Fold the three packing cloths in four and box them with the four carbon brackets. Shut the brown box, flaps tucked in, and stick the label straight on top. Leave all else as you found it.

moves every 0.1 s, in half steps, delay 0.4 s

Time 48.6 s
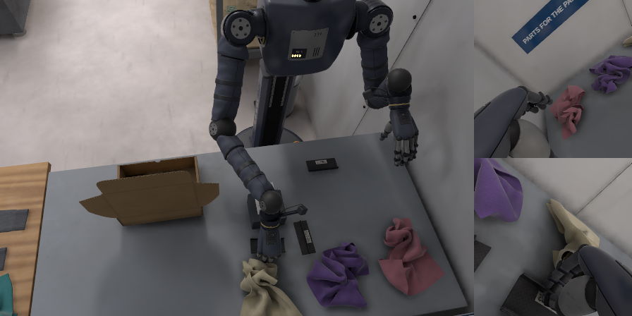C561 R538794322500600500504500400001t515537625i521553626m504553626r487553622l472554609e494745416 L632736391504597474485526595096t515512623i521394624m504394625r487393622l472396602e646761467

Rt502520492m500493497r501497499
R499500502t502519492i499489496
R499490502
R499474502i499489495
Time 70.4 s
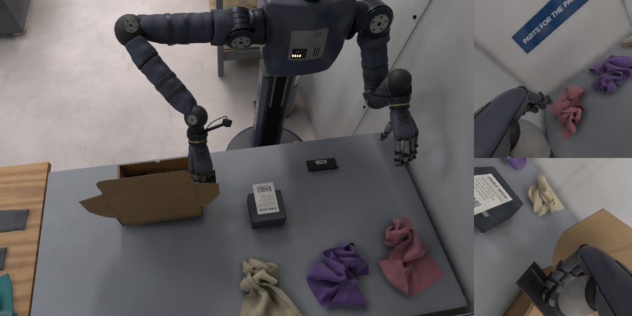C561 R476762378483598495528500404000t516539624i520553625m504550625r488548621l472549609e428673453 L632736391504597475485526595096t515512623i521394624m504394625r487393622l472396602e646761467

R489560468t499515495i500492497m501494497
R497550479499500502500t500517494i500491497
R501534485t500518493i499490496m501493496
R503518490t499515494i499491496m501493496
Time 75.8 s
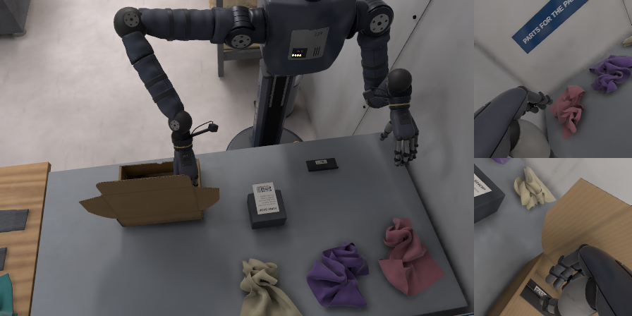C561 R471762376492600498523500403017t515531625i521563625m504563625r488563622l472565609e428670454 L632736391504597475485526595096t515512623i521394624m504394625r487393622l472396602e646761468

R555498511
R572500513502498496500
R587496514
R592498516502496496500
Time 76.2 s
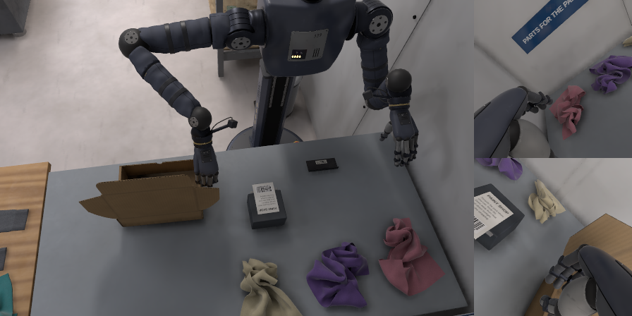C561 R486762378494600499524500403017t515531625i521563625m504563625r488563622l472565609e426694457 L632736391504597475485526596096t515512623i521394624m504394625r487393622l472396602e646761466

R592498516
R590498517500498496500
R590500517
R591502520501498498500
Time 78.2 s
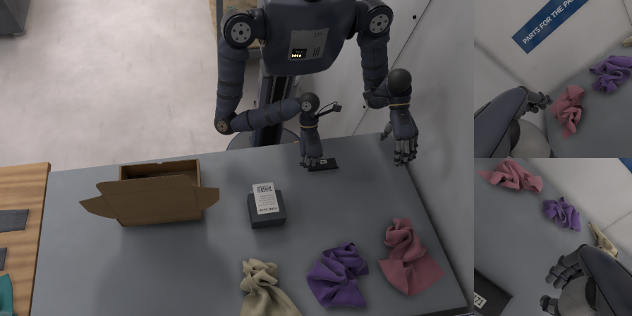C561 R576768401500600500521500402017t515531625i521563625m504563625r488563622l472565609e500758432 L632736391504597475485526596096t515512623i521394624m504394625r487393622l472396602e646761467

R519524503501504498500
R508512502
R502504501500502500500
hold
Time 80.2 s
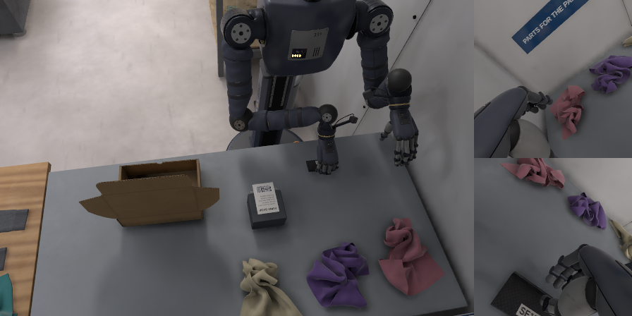C561 R594789404500600500517500401017t515531625i521563625m504563625r488563622l472565609e512762439 L632736391504597475485526595096t515512623i521394624m504394625r487393622l472396602e646761467

hold
hold
Rt500505500i500496500m500495500r500495500l501494500
R499498497498500499500
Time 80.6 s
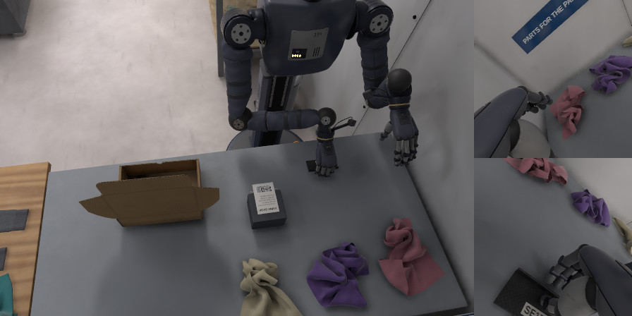C561 R594794404500600500517500401017t515531625i521563625m504563625r488563622l472565609e511762440 L632736391504597475485526596096t515512623i521394624m504394625r487393622l472396602e646761467

Rt500505500i500495500m500494500r500495500l500494500
Rt500505500i500495500m500494500r500495500l500494500
R500500500t500505500i500495500m500494500r500495500l500494500
Rt500505500i500495500m500494500r500495500l500495500
Ri500495500m500498500r500495500
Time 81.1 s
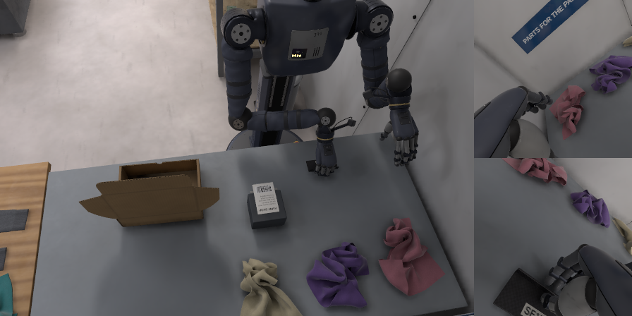C561 R594794404500600500517499401009t515535625i521559625m504559625r488559622l473560609e511762440 L632736391504597475485526595096t515512623i521394624m504394625r487393622l472396602e646761467

Rt500505498i500498499m501498499r500495500l500496500
Rt501513494i500495497m501497497
Rt502521491i499492496m501495497r500497499
Ri499490495m500495497r500498499
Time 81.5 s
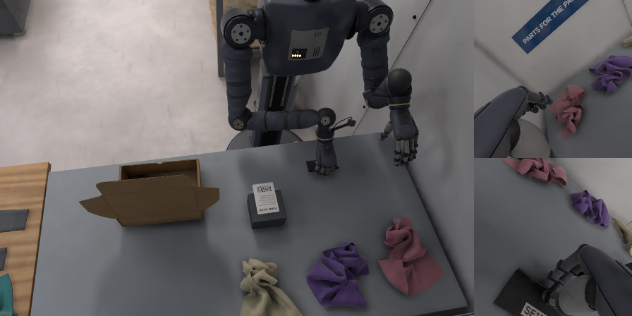C561 R594794404500600499517499401001t515538625i521555626m504554626r488554622l472554610e511762440 L632736391504597475485526595096t515512623i521394624m504394625r487393622l472396602e646761467

Rr500497499
R498498499t501518493i500489496r500498499
R494488499i500489496
R488474497r501498499
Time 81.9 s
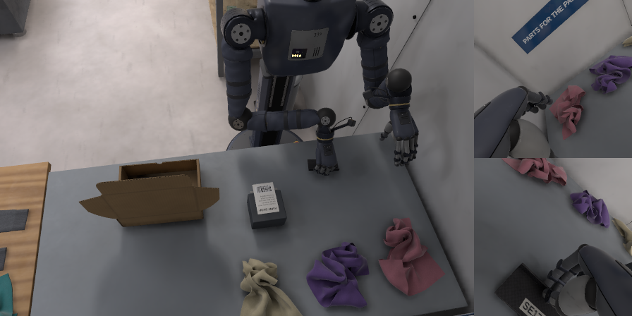C561 R594794404500600499517499401000t516541624i521555625m504552625r488550622l472550610e511762440 L632736391504597475485526595096t515512623i521394624m504394625r487393622l472396602e646761467

R480456495
R473442491
R465432490e484490474
R459426489e478486472
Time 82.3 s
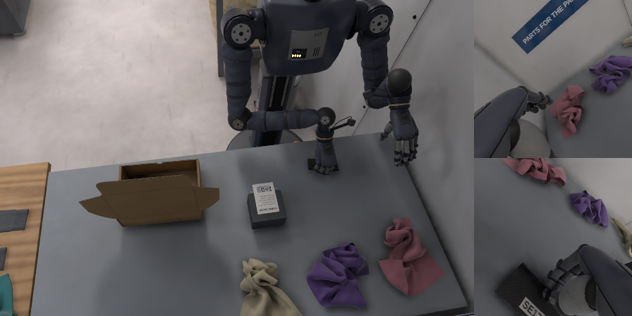C561 R593792404500600499517499401000t516541624i521555625m504552625r487549622l472550610e510762439 L632736391504597475485526595096t515512623i521394624m504394625r487393622l472396602e646761467

R446430487e469486476
R435440486e458488482
R423454485502498501500e442490487
R416468481e429490494
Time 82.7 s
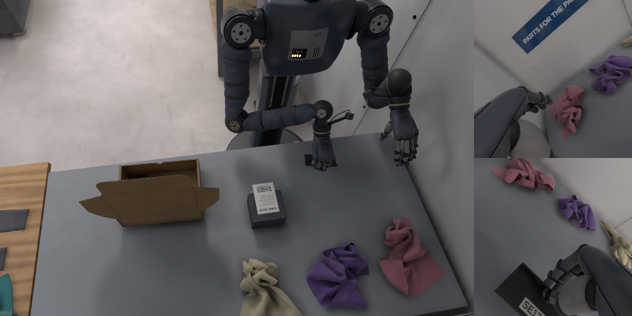C561 R587780402501600499517499401000t516541624i521555625m504552625r488549622l472550610e508761436 L632736391504597474485526595096t515512623i521394624m504394625r487393622l472396602e646761467

R411480481500498500500e419488503
R410488483500498500500
R410490483
R410490483500498500500
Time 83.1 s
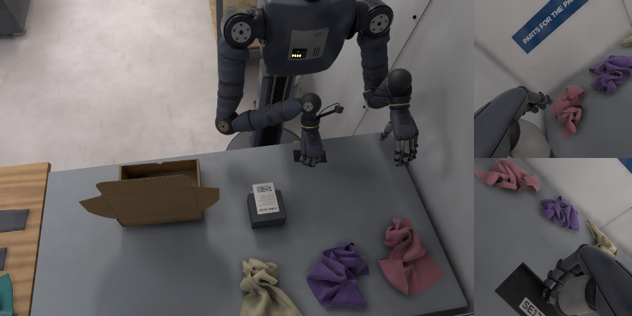C561 R573768399501600500518500402000t516541624i521555625m504552625r488549622l472550610e499758432 L632736391504597475485526596096t515512623i521394624m504394625r487393622l472396602e646761467

R411490481
R411490481502498501500
R411490481502498501500t500517493i499488495e405452527
R410490483500498500500e404442533
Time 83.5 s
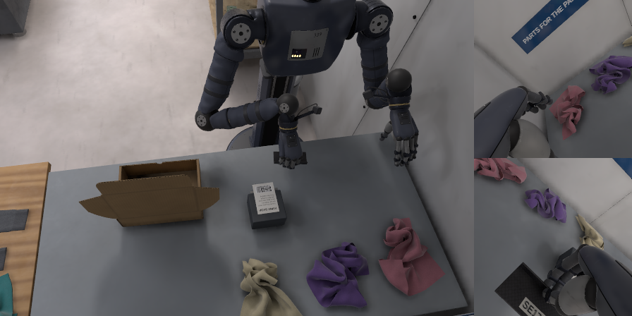C561 R553765395501600500519499402000t516541624i521555625m504552625r488549622l472550610e480755434 L632736391504597474485526595096t515512623i521394624m504394625r487393622l472396602e646761467

R410492483499498502500e407436539
R410492483e412430544
R411494481
R409496480
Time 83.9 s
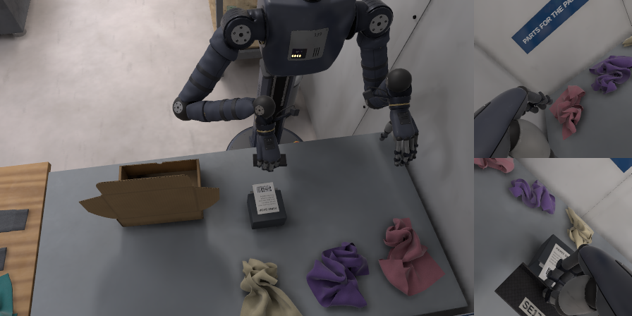C561 R534763391501600500521500402000t516541624i521555625m504552625r488549622l472550610e461747440 L632736391504597475485526596096t515512623i521394624m504394625r487393622l472396602e646761467

R409498482
R409500482500502500500
R412500484500504500500
R417500484500504500500e458348513
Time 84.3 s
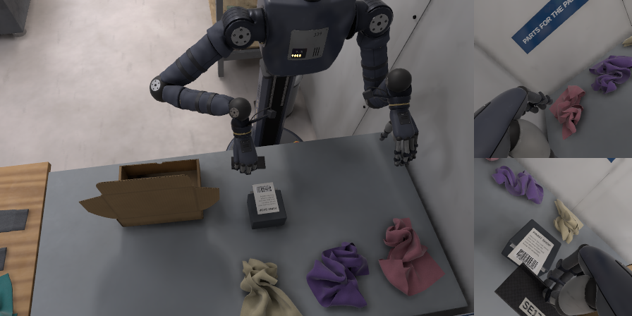C561 R515762388500600500522500402000t516541624i522555625m504552625r488549622l472550610e442732449 L632736391504597475485526596096t515512623i521394624m504394625r487393622l472396602e646761467

R432500485m501496499e475324488
R443500485498502499500e499342475
R446500487
R439500488500502500500
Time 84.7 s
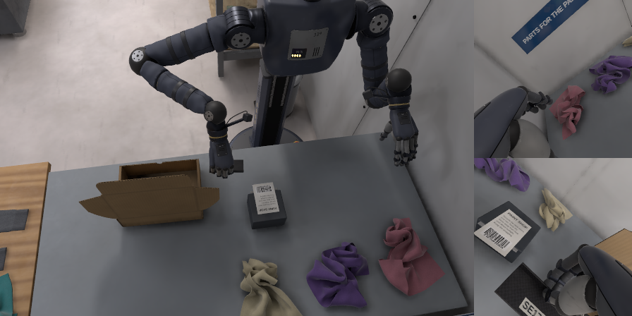C561 R498762384500600500521500402000t516541624i522555625m504552625r488549622l472550610e429709458 L631736391504597475485526596096t515512623i521394624m504394625r487393622l472396602e646761467

R424502487
R410500483500504500500
R409502482500504500500
R411506481500504500500
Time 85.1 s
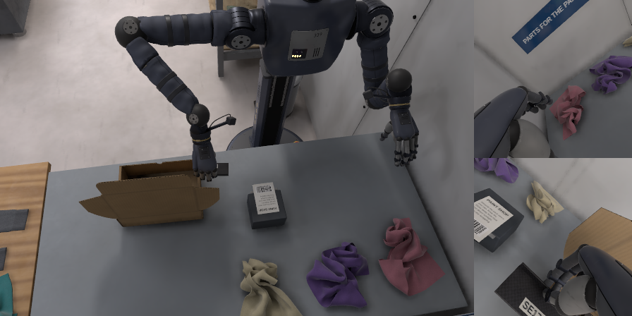C561 R484762381500600499519499402000t516541624i522555625m505552626r488550622l472550610e427678455 L632736391504597475485526595096t515512623i521394624m504394625r487393622l472396602e646761467

R414516480
R426530482500502500500m500496498r500497498
R450546484
R473552491
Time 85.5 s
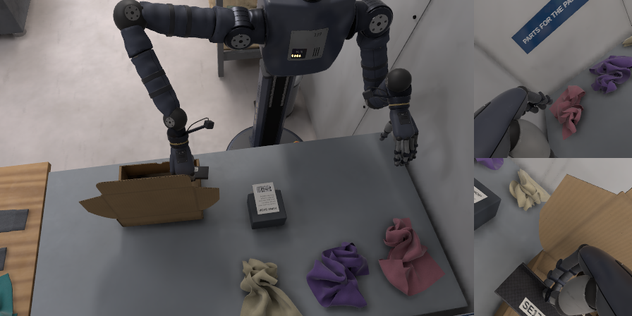C561 R467762378501600500517500402000t516541624i522555625m505552626r488550622l472550610e430663455 L632736391504597474485526595096t515512623i521394624m504394625r487393622l472396602e646761467

R489544495
R497528496499502502500
hold
hold
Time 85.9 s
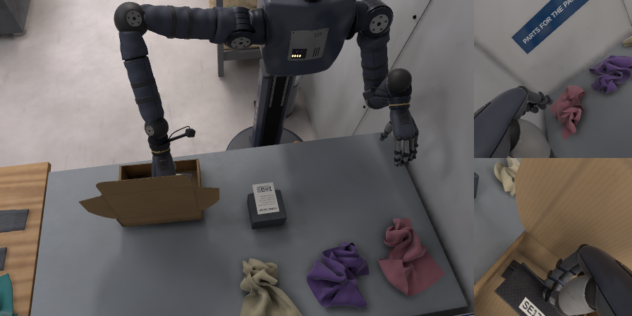C561 R452770374501600500516500401000t516541624i522555625m505552625r487549621l472550610e431663450 L632736391504597475485526595096t515512623i521394624m504394625r487393622l472396602e646761467

hold
hold
R501504498500498500500
R502510496500494500500
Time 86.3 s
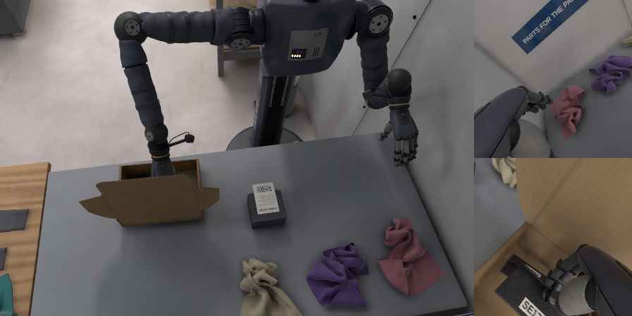C561 R451775373500600500515500401000t516541624i522555625m505552625r487549621l472550610e429670451 L632736391504597475485526595096t515512623i521394624m504394625r487393622l472396602e646761467

R504514495500492500500
R505518494500492500500
R504522493500490500500
R504524491500488500500
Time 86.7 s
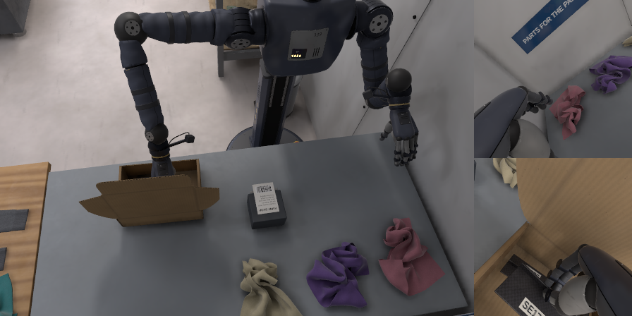C561 R451776373500600500516500401000t516541624i522555625m505552625r487549621l472550610e429671450 L632736391504597475485526595096t515512623i521394624m504394625r487393622l472396602e646761467

R505524489500488500500
R507524490500488500500
R507524495500488500500
R504522495500490500500
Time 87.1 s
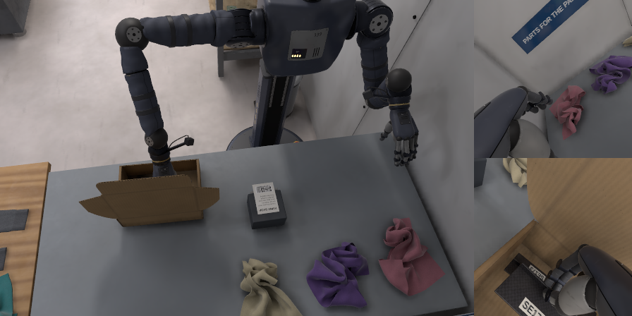C561 R452780372500600500523500403000t516541624i522555625m505552625r487549621l472550610e430672447 L632736391504597474485526595096t515512623i521394624m504394625r487393622l472396602e646761467

R504524497
R501524498i498487495
R498522499
R500514500
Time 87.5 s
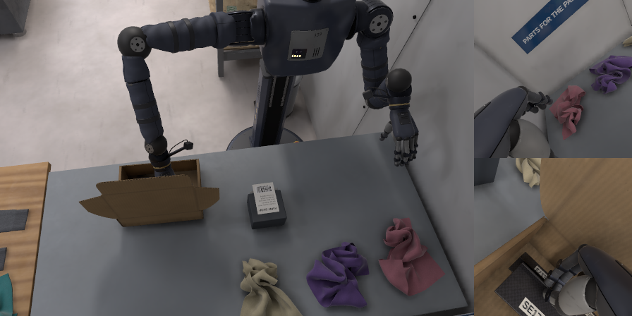C561 R453785370500600500532500405000t516541624i522555625m505552625r487549621l472550610e432674440 L632736391504597475485526595096t515512623i521394624m504394625r487393622l472396602e646761467

hold
R500500500
hold
hold
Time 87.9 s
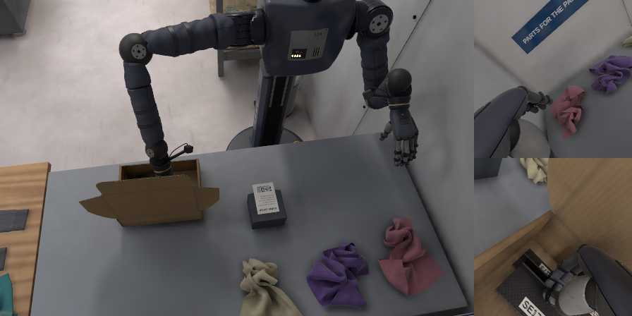C561 R453790370500600500533500406000t516541624i520555625m505552625r487549621l472550610e432679438 L632736391504597475485526595096t515512623i521394624m504394625r487393622l472396602e646761467

R500502500
R500504500t499516493m500496498
R500504500
R500504500
R500506500
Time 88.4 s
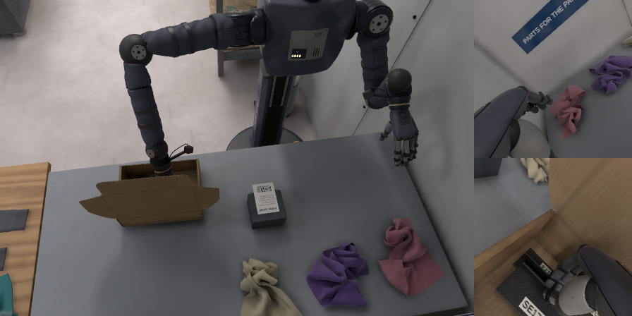C561 R453791370500600500533500406000t516541624i520555625m505552625r487549621l472550610e432680438 L632736391504597475485526595096t515512623i521394624m504394625r487393622l472396602e646761467

R499506502
R500504500
R500504500
R502504501
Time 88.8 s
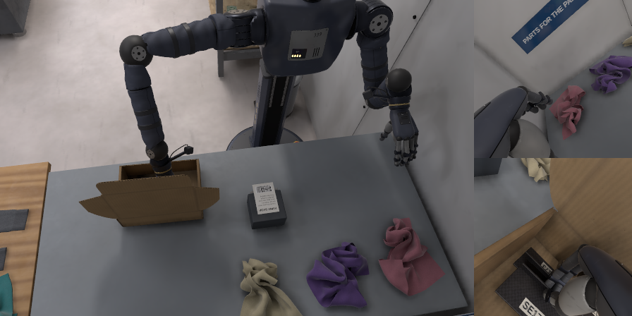C561 R453792369500600500533500406000t515540624i520554625m504552625r487549621l472550610e432680438 L632736391504597475485526595096t515512623i521394624m504394625r487393622l472396602e646761467

hold
hold
hold
R499500502t500509497i500494497m500498499r500499500
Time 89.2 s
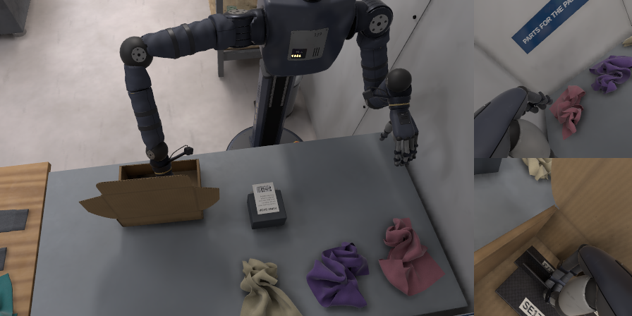C561 R453793369500600500533500406000t515540624i520554625m504552625r487549621l472550610e432682438 L632736391504597475485526595096t515512623i521394624m504394625r487393622l472396602e646761467

R499498502t500500501i500499500m500500501r500500501
Rt500498500i500501500m500502500r500502500l500502500
R502498501t500498500i500503500m500503500r500504500l500503500
Rt500497499i500504500m500504499r500505499l500505500
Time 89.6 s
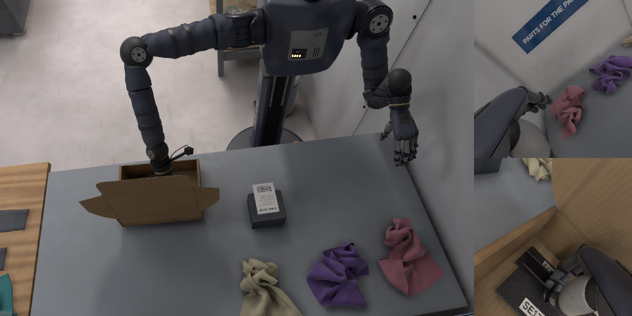C561 R453793370500600500533500406000t515540624i520554625m504552625r487549621l472550610e432682438 L632736391504597474485526595096t515512623i521394624m504394625r487393622l472396602e646761467

Rt500495500i500505500m500507500r500507500l500508500
Rt500496500i501503500r500508500l500507500
Ri501502500r500507501l500506500
Rl500505500
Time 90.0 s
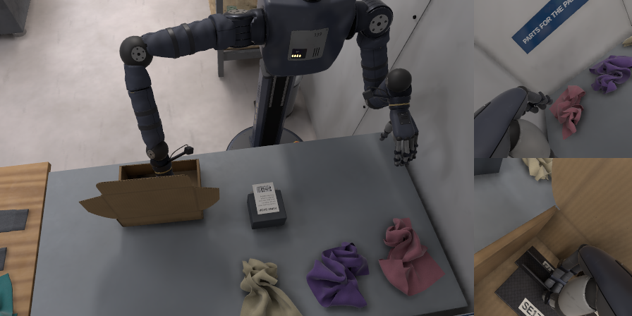C561 R453792370500600500533500406003t515537624i520556625m504554625r487551621l472552610e432682439 L632736391504597475485526595096t515512623i521394624m504394625r487393622l472396602e646761467

Rm500502500
hold
R500496500
R500490500
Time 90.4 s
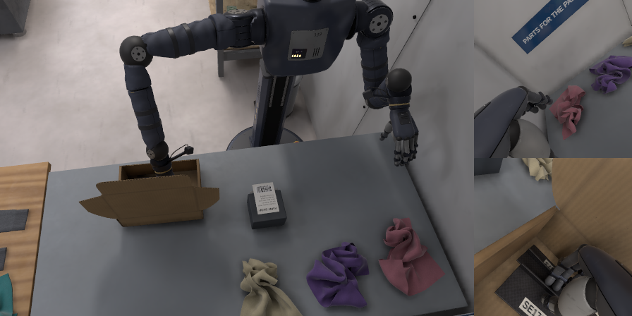C561 R453792370500600500533500406012t515533624i520560625m504560625r487560621l472561610e432682439 L632736391504597474485526595096t515512623i521394624m504394625r487393622l472396602e646761467

R500480500
R498468504500502500500m500499500
R498458508
R497452514500504500500
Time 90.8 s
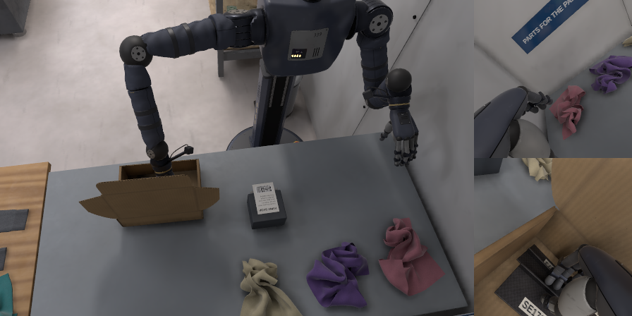C561 R453792370500600500533500406013t515533624i520561625m504561625r487561622l472563610e432681439 L632736391504597475485526595096t515512623i521394624m504394625r487393622l472396602e646761467

R497446516502508501500
R497444516502508501500
R497442512500506500500
R498444508500506500500
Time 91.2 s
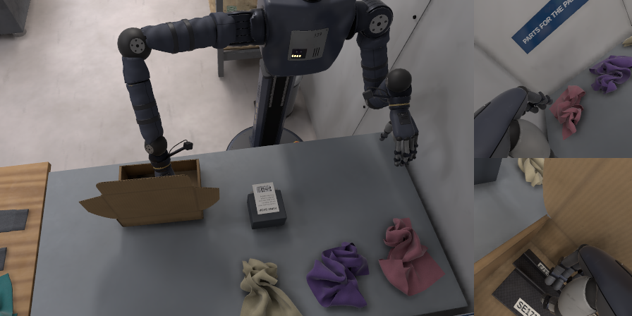C561 R453786371500600500532500405013t515533624i520561625m504561625r487561622l472563610e432675440 L632736391504597475485526596096t515512623i521394624m504394625r487393622l472396602e646761467

R499444506500506500500
R499450506502506501500
R500458504502504501500
R501468503
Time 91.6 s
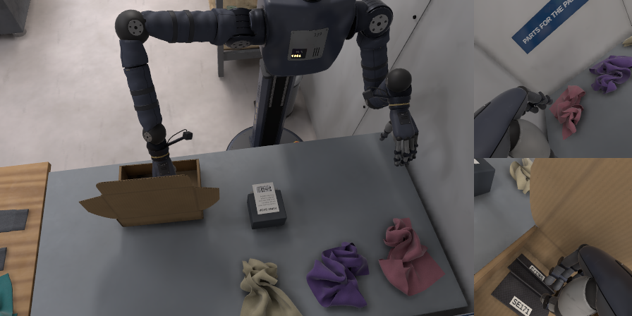C561 R452773374500600500527500404012t515533624i520561625m504560625r487561622l472563610e432665445 L632736391504597475485526595096t515512623i521394624m504394625r487393622l472396602e646761467

R501478503500502500500
hold
hold
hold
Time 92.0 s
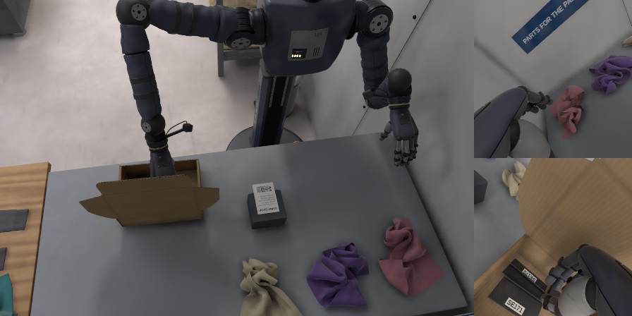C561 R452763375500600500523500403012t515533624i520561625m504560625r487561622l472563610e435654447 L632736391504597475485526595096t515512623i521394624m504394625r487393622l472396602e646761467

hold
hold
hold
hold
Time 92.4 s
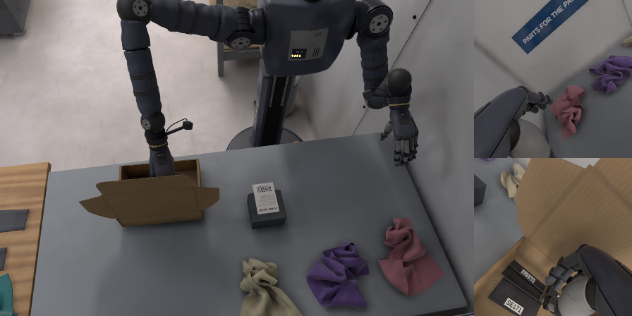C561 R452761375500600500522500402012t515533624i520561625m504560625r487561622l472563610e437651448 L632736391504597474485526595096t515512623i521394624m504394625r487393622l472396602e646761467

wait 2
R511500501t500494500i501506500m500506500r500507500l500506500 L504504495t500495501i500505501m500506500r500506500l500504502
R523498502t500485500i501514500m500513500r500509500l500510500 L510510489502500501500t500489501i500512501m500512500r500512500l500509505
R539500506500502500500t500479500i500520500m500516500r500521500l500516500 L515518483t500489501i500513501m500512500r500512500
R552500508t500483500i500516500m500515500l500514500 L518522477504498500500t500487500i500512500m500512500r500512500l501506503
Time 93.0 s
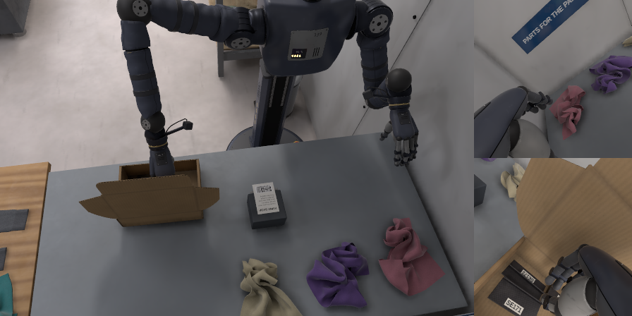C561 R452761375500600500522500403012t515533624i520561625m504560625r487561622l472563610e437651448 L632736391504597475485526595096t515512623i521394624m504394625r487393622l472396602e646761467

R562500510500502500500m500511500l501509499 L522528473504496500500t500488500i500511500m500512500r500512500l501509503
R569500509l500506499 L525530468504498502500t500488500i500511500m500512500r500512500l501510502
R573500509500502500500 L527534467504498502500t500487500i500511500m500512500r500512500l500510501
R575500510i500501500l500503500 L527532467504498500500t500497500i500501500m500501500r500505500l500507500
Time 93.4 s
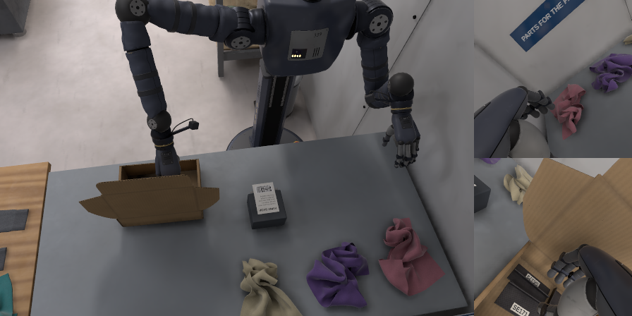C561 R458761376500600500521500402044t515517624i521577626m504574625r487576622l472577610e434654450 L634739388504597476485524596080t515501624i521407626m504406625r488405622l472404607e647761468

R575500510500502500500e486562497 L527532467504498500500t501487498i500506499m500503499r500505500l500507500
R573500511e485578499 L527532467504498500500t500498500i500504500m500504500r500503500
R568500511500502500500e483620512 L525532468504498502500t500497500m500505500r500503500l500504500
R564500511501504498500e495670524 L523528471504498502500i500501500m500500501
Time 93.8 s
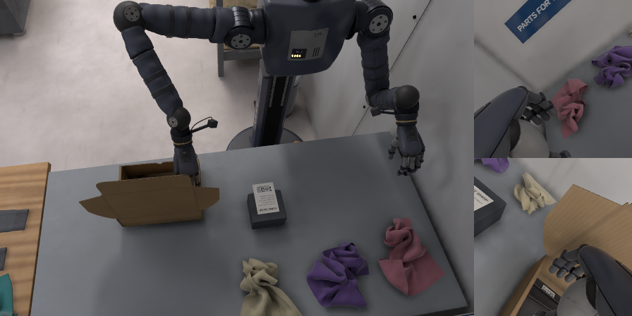C561 R473761378500600500520500402057t515511624i521582625m504583625r487583622l472585609e429665455 L639745382503598480483521596051t515486624i521421626m504420625r488420622l473416609e647761468

R566500510e512678517 L523528471504498500500t500487498i500506499m500502499
R570500512500502500500 L527530468504496500500t500499500i500502500m500501500
R575500510 L527534467t500502500i500499500m500502500
R576500508500502500500 L530534466504498502500
